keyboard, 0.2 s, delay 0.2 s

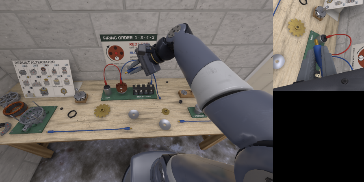R -22 264 388, -69 66 29, -43 -69 58, 13. Base. Head -2 46. Camera 663, 0 72 70, 100 0 0

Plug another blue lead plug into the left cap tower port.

> a25 f21 s1 i2 q4 l9 x13
